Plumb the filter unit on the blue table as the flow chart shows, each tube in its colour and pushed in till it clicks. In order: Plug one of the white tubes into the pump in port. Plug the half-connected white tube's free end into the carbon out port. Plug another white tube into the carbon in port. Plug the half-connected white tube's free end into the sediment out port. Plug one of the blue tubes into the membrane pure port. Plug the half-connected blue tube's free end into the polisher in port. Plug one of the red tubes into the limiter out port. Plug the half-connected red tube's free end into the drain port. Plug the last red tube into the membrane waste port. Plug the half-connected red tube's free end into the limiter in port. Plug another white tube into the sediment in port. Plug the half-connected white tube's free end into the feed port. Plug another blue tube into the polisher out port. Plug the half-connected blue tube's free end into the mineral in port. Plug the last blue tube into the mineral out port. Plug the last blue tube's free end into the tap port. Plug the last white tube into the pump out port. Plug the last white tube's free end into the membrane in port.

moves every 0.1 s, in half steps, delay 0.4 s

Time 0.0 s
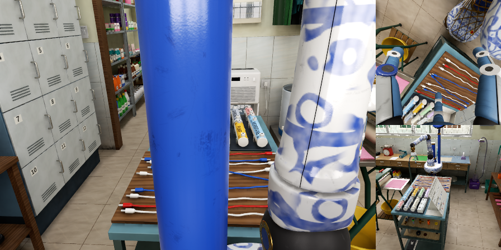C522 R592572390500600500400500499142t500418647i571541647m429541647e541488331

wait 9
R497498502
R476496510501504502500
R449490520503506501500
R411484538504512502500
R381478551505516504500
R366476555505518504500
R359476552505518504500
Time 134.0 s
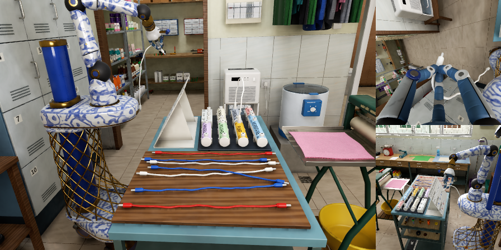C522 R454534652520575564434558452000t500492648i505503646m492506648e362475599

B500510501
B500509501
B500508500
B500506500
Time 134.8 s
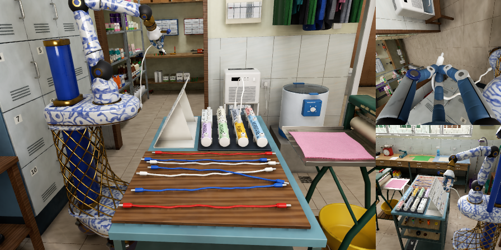C522 R455534660519575564434558452000t500492648i505503646m492506648e363475607

B500502500
B500503500
B500505501
B500507501
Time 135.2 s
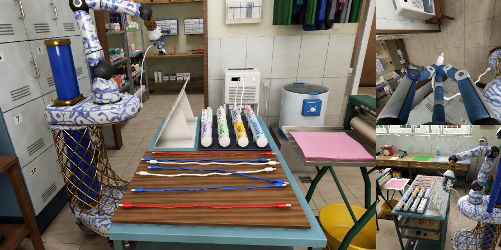C522 R455534661519575564434558452000t500492648i505503646m492507648e363475608

B500508500
B500509500
B500510501
B500510501
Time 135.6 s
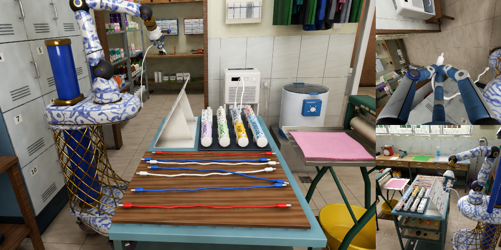C522 R455534662519575564434558452000t500492648i505503646m492507648e363475609

B500510500
B500511500
B500511501
B500510501
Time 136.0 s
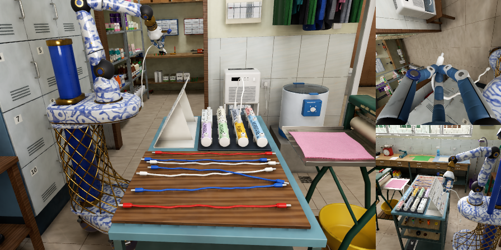C522 R455534667519575564434558452000t500492648i505503646m492507648e364475613

B500509500
B499508500
B499507501
B500505501
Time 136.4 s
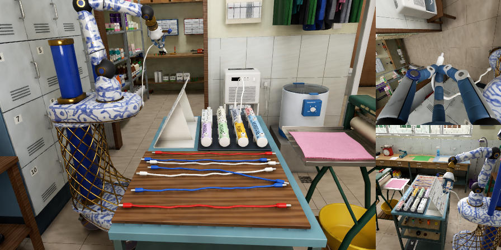C522 R455534671519575564435558452000t500492648i505503646m492507648e364475618

B501504500
hold
hold
B499502500
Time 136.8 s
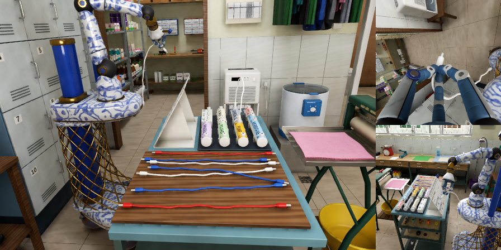C522 R455534674519575564435558452000t500492648i505503646m492507648e364475621

B499504500
B500506501
B500508501
B500510500
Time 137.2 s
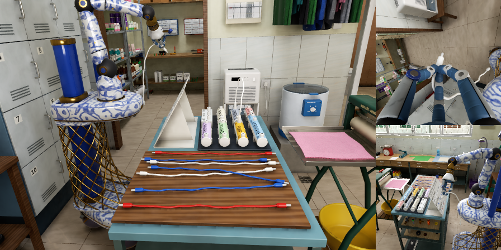C522 R456534676519575564435558452000t500492648i505503646m492507648e364475622

B500512500
B500514501
B500515501
B500516501
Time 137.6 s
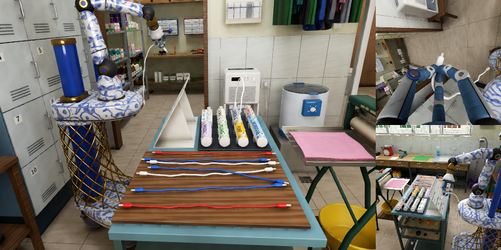C522 R456534678519575564435558452000t500492648i505503646m492507648e364475624

B500517501
B500518501
B500517501
B500517501
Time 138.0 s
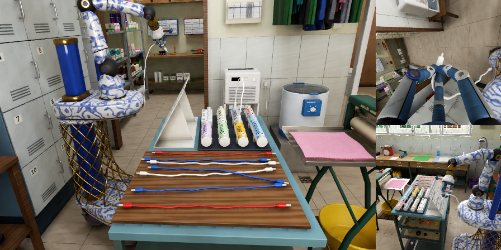C522 R456534684519575564435558451000t500492648i505503646m492507648e365475630

B500517501
B500516501
B500515501
B500514501
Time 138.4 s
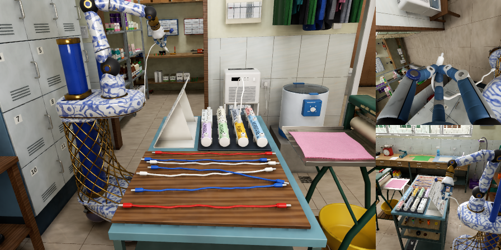C522 R456534691519575564435558451000t500492648i505503646m492507648e366475637

B500512500
B500510500
B500508501
B500506501
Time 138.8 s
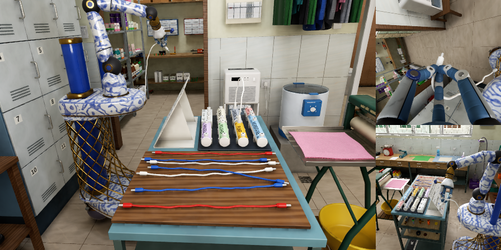C522 R457534698519575564435558451000t500492648i505503646m492507648e366475644

hold
B499501500
B500501499
B500502496
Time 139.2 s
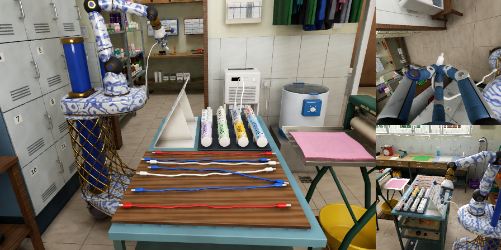C522 R457534703518575564435558451000t500492648i505503646m492507648e366475648

B500504494
B500505493
B500506491
B500507488
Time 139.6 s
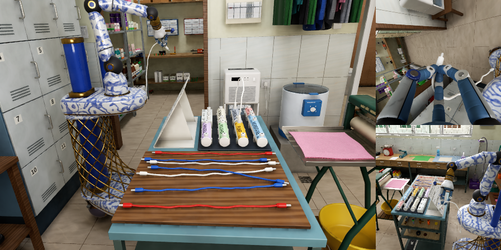C522 R457534704519575564435558451000t500492648i505503646m492507648e366475649

B500508487
B500509486
B500510484
B500510484
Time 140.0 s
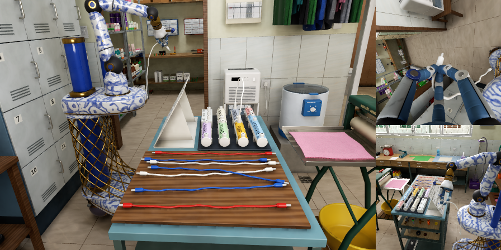C522 R458534704520575564434558452000t500492648i505503646m492507648e367475651

B500511483
B500511483
B500511483
B501510483
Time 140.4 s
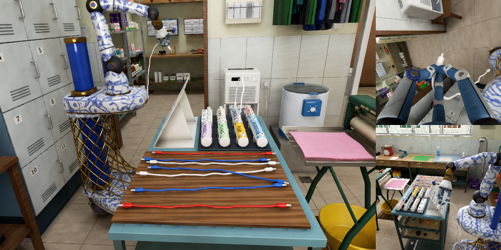C522 R461534704522575563432558455000t500492648i505503646m492507648e367475655

B501510483
B500510485
B500509486
B500508488
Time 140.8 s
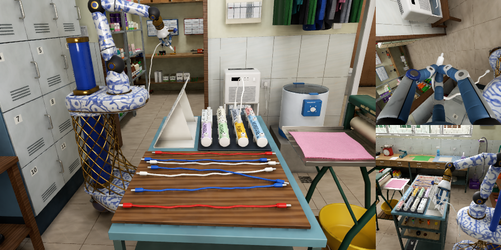C522 R464534704525575561430558458000t500492648i505503646m492507648e368475659

B500507489
B500506491
B500504493
B500503495
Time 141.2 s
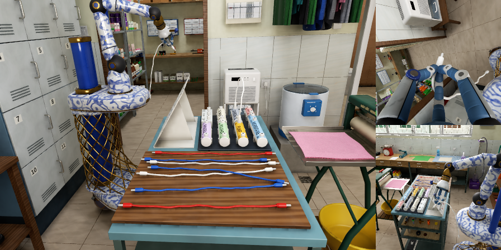C522 R467534703528575560428558461000t500492648i505503646m492507648e369475663

hold
hold
B500501499
B500502496
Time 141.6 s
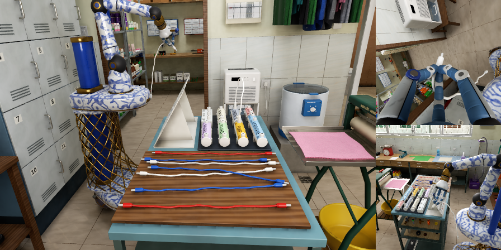C522 R469534703530575559427558464000t500492648i505503646m492507648e370475666

B500504494
B500505493
B500505492
B500506490
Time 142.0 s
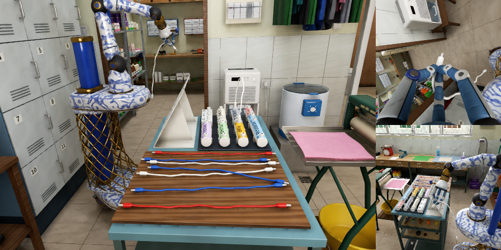C522 R469534703530575559427558464000t500491648i505503646m492507648e370475666

B500507488
B500508487
B500509486
B500510485
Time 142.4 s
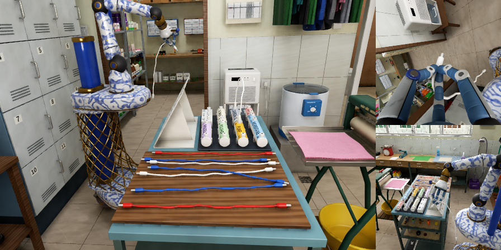C522 R471534703531575559426558465001t500491648i505503646m492507648e371475668

B500510485
B500511483
B500511483
B500511483
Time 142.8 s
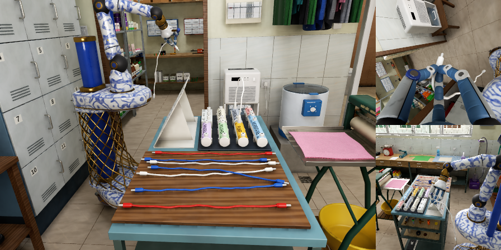C522 R473534702534575558425558468001t500491648i505503646m492507648e372475671

B500511482
B501511482
B501511483
B500511483
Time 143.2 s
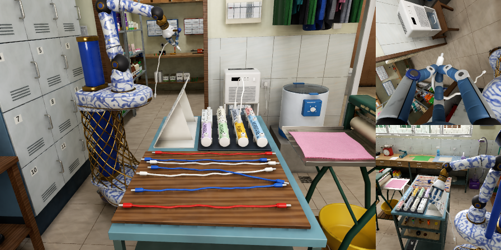C522 R476534702536575556424558472001t500491648i505503646m492507648e373475676

B500510484
B500509485
B500509486
B500509487
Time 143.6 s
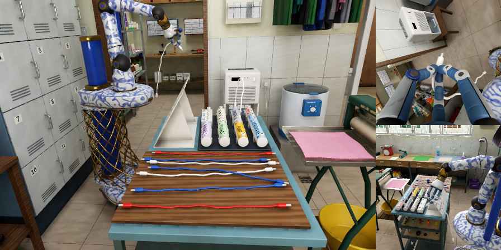C522 R479534701539575554422558476001t500491648i505503646m492507648e375475680

B500508488
B500506490
B500505491
B500505493
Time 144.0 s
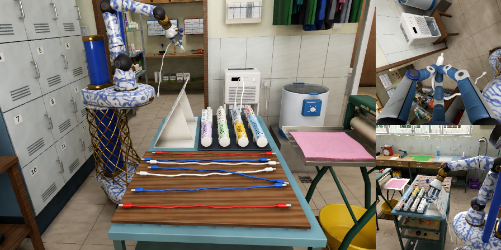C522 R482534700541575552421558479001t500491648i505503646m492507648e377475684

B500504494
hold
B500501498
hold
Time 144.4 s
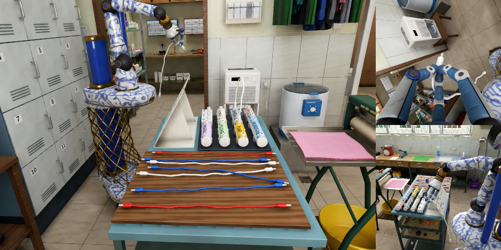C522 R484534699543575551421558482001t500491648i505503646m492507648e379475686

B500501498
B500502497
B500503495
B500504494
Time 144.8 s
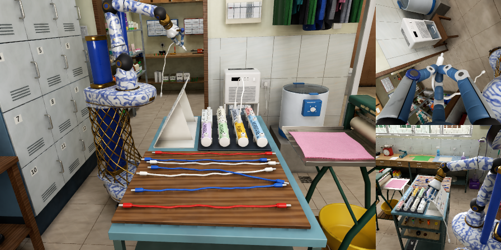C522 R484534699544575550420558483001t500491648i505503646m492507648e379475687

B500505493
B500506491
B500507489
B500507488
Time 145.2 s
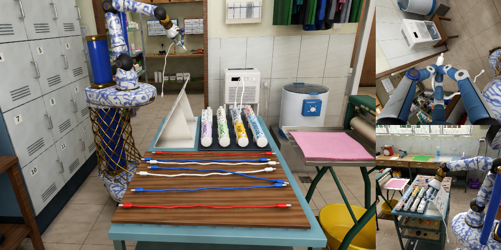C522 R485534699544575550420558483001t500491648i505503646m492507648e380475688

B500508487
B500509486
B500510485
B500510484
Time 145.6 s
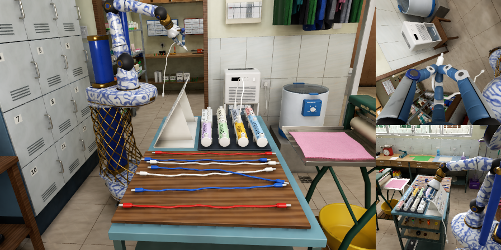C522 R486534698545575549420558485001t500491648i505503646m492507648e381475690

B501510484
B501510483
B500511483
B500511483
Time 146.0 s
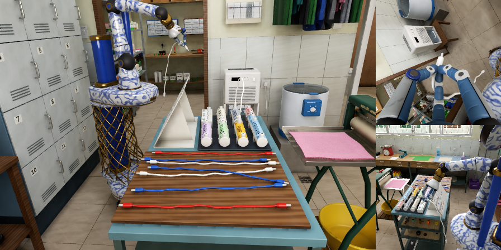C522 R489534697547575547419558489001t500491648i505503646m492507648e383475693

B500512482
B500511482
B500511483
B500511483
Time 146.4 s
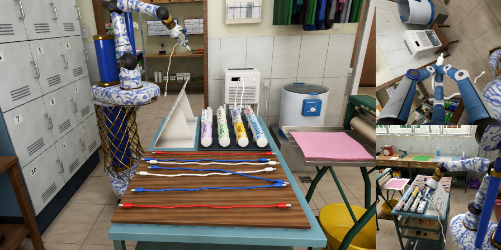C522 R492534695549575545419558493001t500491648i505503646m492507648e386475697

B500511483
B500510484
B500509485
B500509486
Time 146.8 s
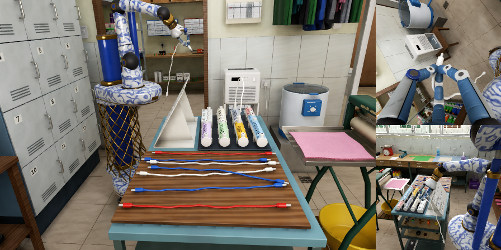C522 R494534694552575542419558497001t500491648i505503646m492507648e389475700

B500508487
B500508488
B500507490
B501506491
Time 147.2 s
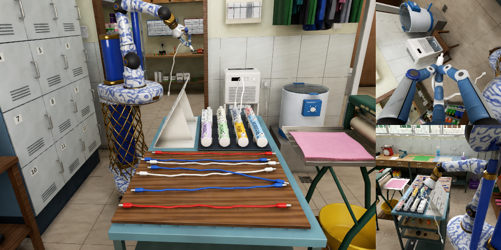C522 R497534692554575539419558501001t500491648i505503646m492507648e392475704

B501505492
B500504494
B499503495
hold
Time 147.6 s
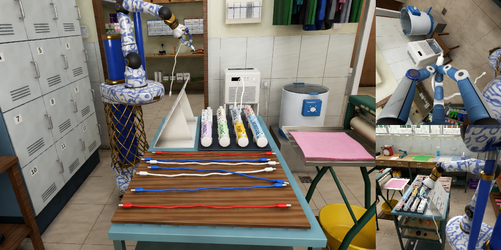C522 R499534691555575538419558503001t500491648i505503646m492507648e394475706

B500501499
B501501499
B500501498
B500502497
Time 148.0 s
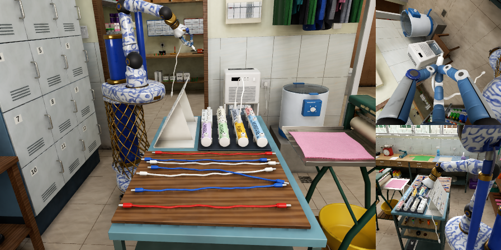C522 R500534690556575537419558505001t500491648i505503646m492507648e395475707

B500503495
B500504494
B500504493
B500505491
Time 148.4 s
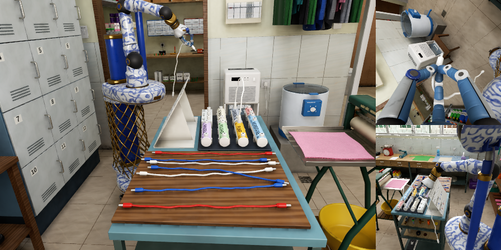C522 R500534690556575536419558505001t500491648i505503646m492507648e396475708

B500507489
B500508488
B500508487
B500508487
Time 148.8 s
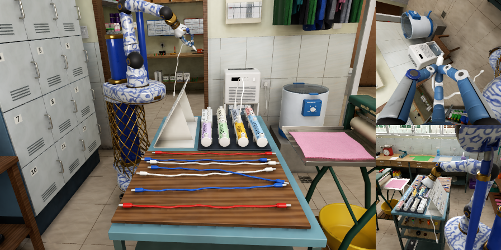C522 R501534689556575535419558507001t500491648i505503646m492506648e397475709

B500509486
B500510484
B500511483
B501511483
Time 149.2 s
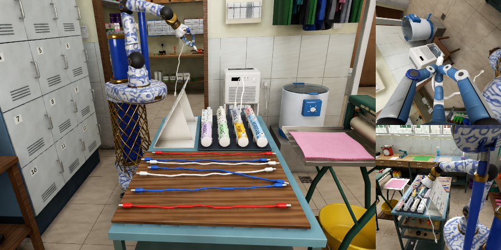C522 R503534687558575533419558510001t500491648i505503646m492506648e399475711

B501511483
B500511483
B500511483
B500511482
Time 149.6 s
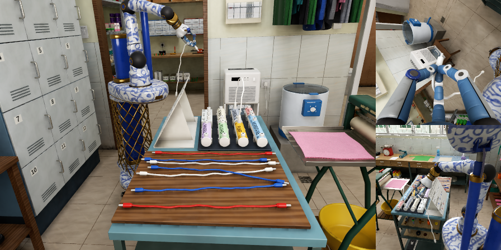C522 R505534686559575531420558513001t500491648i505503646m492506648e403475713

B500511482
B500511483
B500511483
B500511483
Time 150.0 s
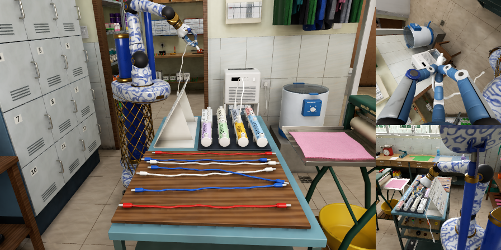C522 R507534683561575528420558517001t500491648i505503646m492506648e406475716

B500510485
B500509486
B500509486
B500508486
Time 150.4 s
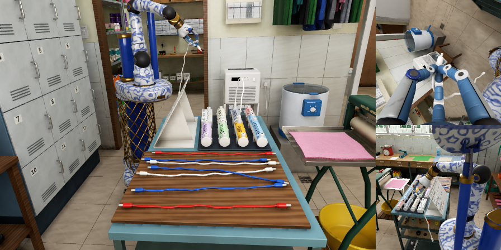C522 R509534681562575525421558521001t500491648i505503646m492506648e410475719

B500508488
B500507489
B500506490
B501505492
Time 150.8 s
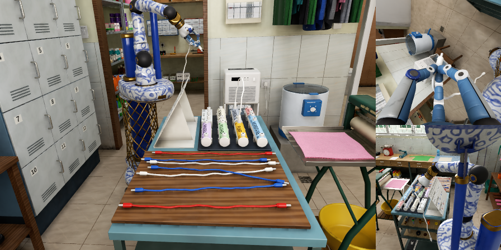C522 R511534678563575522422558525001t500491648i505503646m492506648e414475721

B501504493
B500503495
B499503496
hold
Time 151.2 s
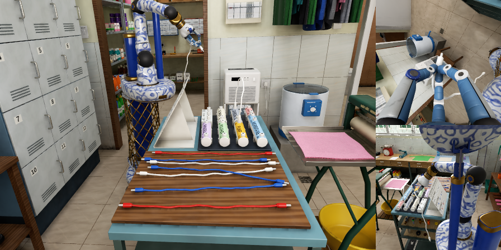C522 R512534677564575520423558527001t500491648i505503646m492506648e417475722

hold
B501500499
B500501498
B500503496
